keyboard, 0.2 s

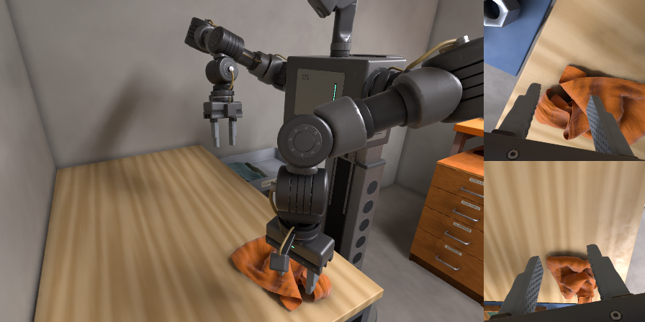R -53 269 779, 3 97 -22, 78 12 62, 49. L 105 409 392, 6 99 13, -72 -4 69, 51. Base. Camera 1320, 0 39 92, 100 0 0

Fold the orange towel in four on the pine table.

L> f5 s4 k1 e8 j1 x3
